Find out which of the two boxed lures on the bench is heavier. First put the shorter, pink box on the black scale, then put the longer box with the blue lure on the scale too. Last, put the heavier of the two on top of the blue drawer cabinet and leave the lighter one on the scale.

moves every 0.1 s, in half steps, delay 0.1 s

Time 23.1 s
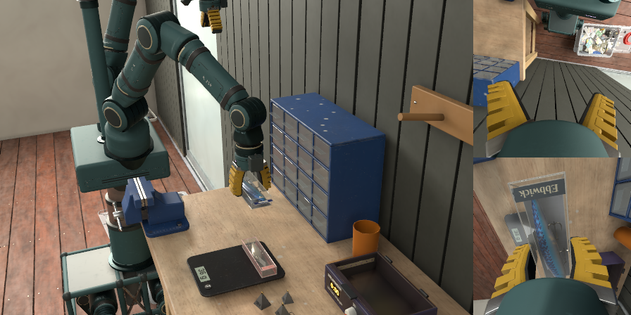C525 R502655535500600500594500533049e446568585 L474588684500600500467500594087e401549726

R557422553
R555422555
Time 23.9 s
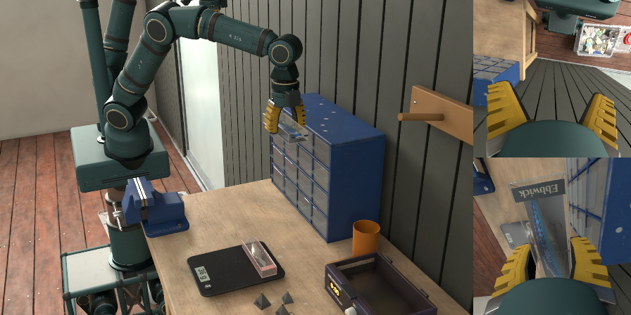C525 R527625559500600500594500533049e451566594 L474587684500600500467500594087e401549726

R574476573
R577490576
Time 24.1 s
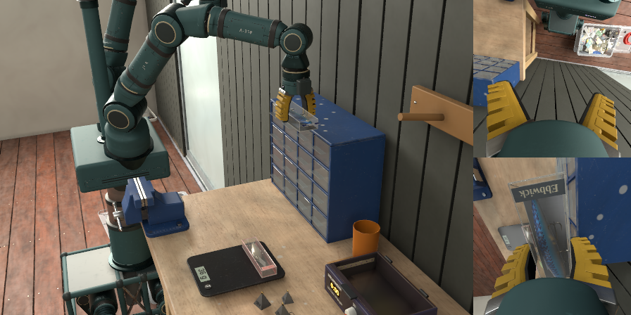C525 R534621567500600500594500533049e455568597 L474587684500600500467500594087e401549726

R577500576
R573510572
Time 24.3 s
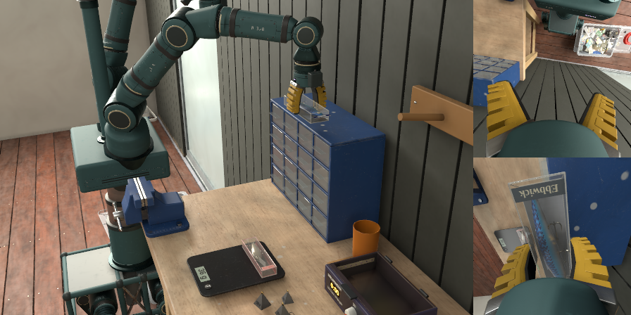C525 R542619575500600500594500533049e462571600 L474587684500600500467500594087e401549726

R565518565
R546526545
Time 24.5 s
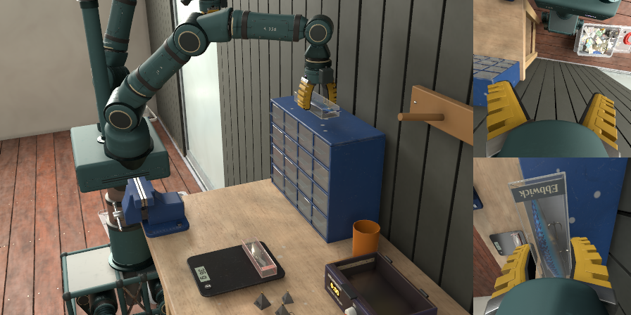C525 R550620583499600500594500533049e468576603 L474587684500600500467500594087e401549726

R523530523
R507520507
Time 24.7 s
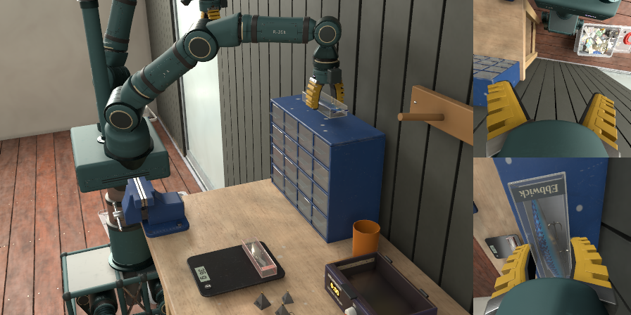C525 R556623588499600500594501533049e473580606 L474588684500600500467500594087e401549726

hold
hold
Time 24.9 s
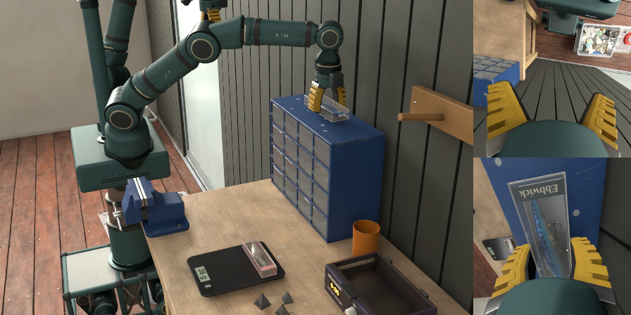C525 R556625589499600500594500533049e474581606 L474588684500600500467500594087e401549726

hold
R499512499
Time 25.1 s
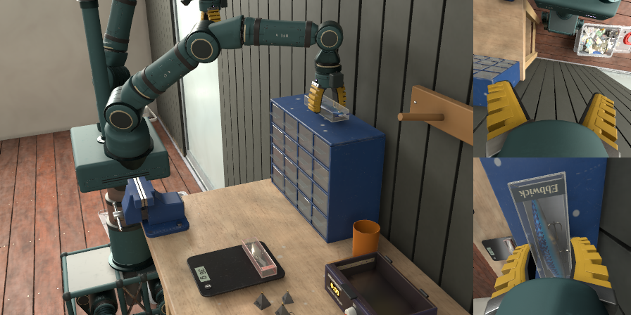C525 R557625589500600500594500533049e474581606 L474587684500600500467500594087e401549726

R499524499
R500528500
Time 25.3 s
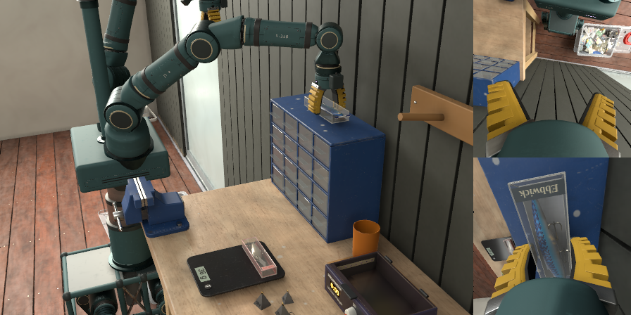C525 R556627589500600500594500533049e474581606 L474587684500600500467500594087e401549726

R500522500500498500526
R500512500
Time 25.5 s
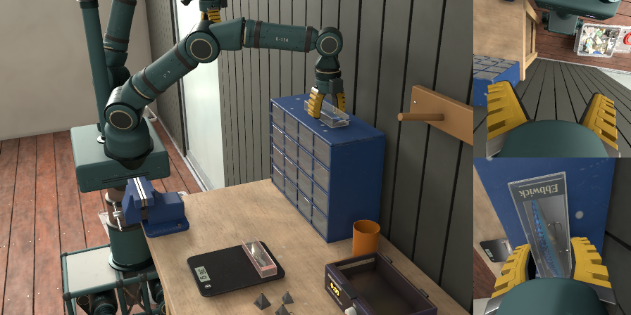C525 R556630589500600500594500533049e474581606 L474587684500600500467500594087e401549726

hold
hold
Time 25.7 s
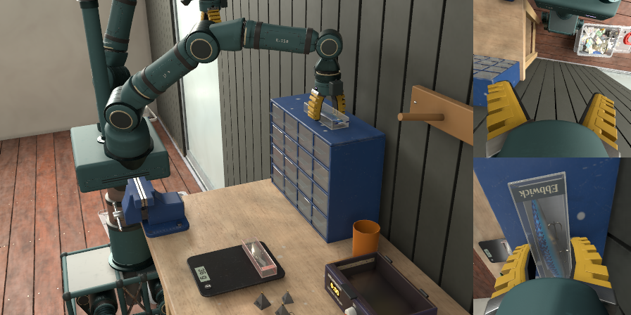C525 R556631589500600500594500534049e474581605 L474587684500600500467500594087e401549726

hold
hold
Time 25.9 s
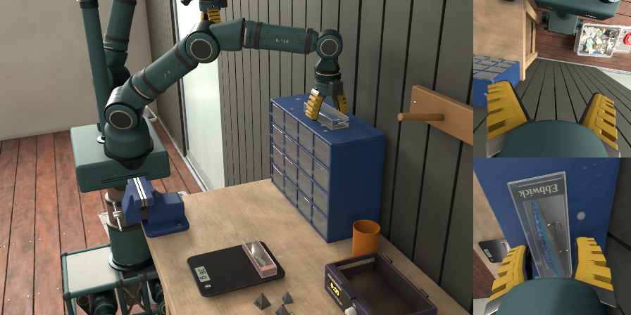C525 R556631589500600500594500534073e474581605 L474587684500600500467500594087e401549726

hold
hold
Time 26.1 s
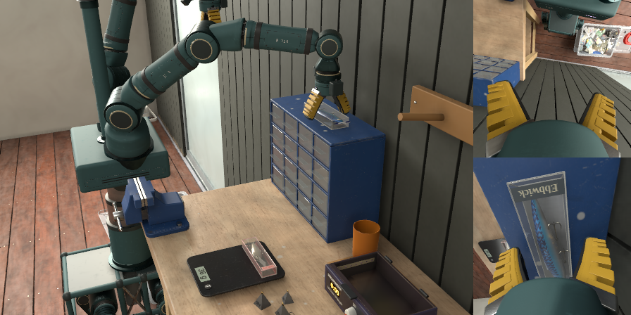C525 R556631589500600500594500534076e474581605 L474587684500600500467500594087e401549726

R500478500
R497454500500500500511
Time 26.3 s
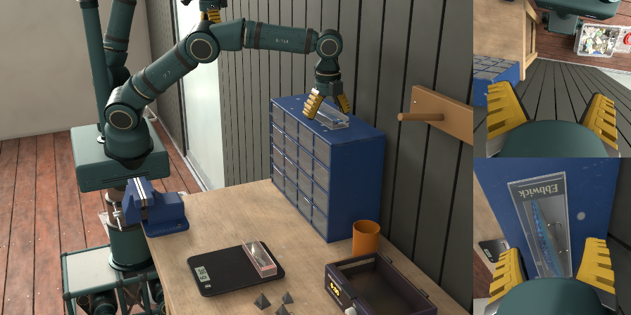C525 R556631589500600500594500534076e474581605 L474587684500600500467500594087e401549726

R479434493
R456432485
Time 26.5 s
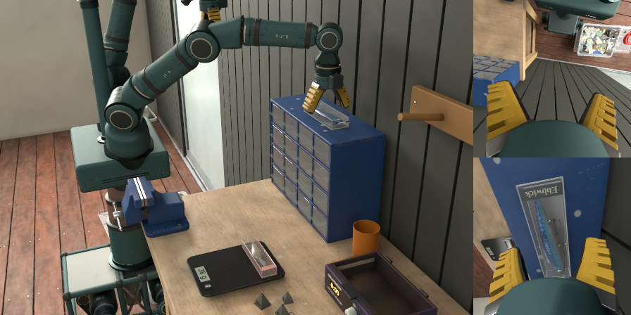C525 R556625589500600500594500534076e474580606 L474588684500600500467500594087e401549726

R428452474e429440478
R406476467
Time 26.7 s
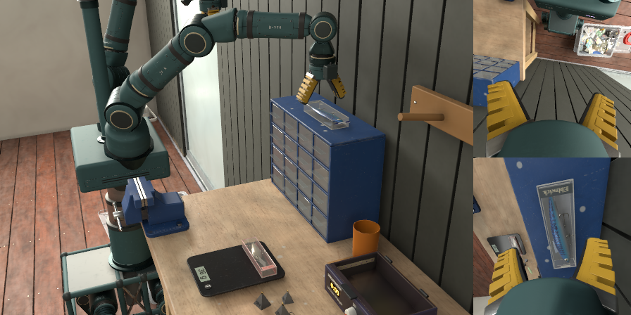C525 R552619588500600500594500534078e470576605 L474588684500600500467500594087e401549726

R401492464
R406494467
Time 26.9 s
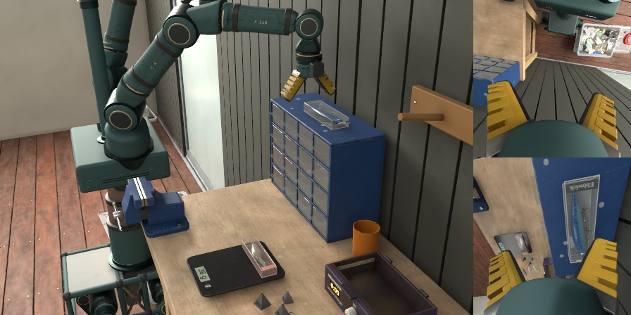C525 R540616583500600500594500534087e460569602 L474587684500600500467500594087e401549726

R428496476
R452496483
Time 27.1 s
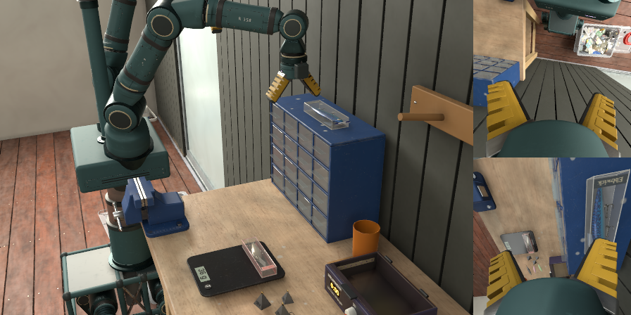C525 R530616580500600500594500534087e450563600 L474587684500600500467500594087e401549726

R476500490
hold
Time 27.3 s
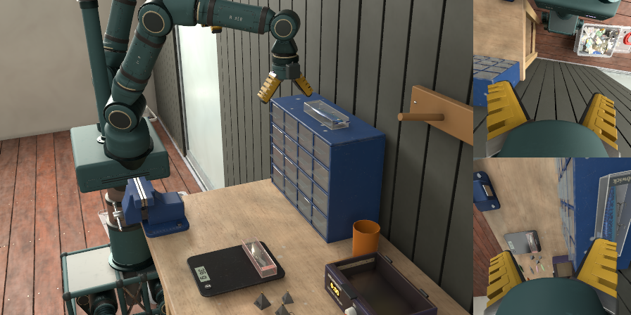C525 R526615578500600500594500534087e445560600 L474587684500600500467500594087e401549726

R500500500
hold
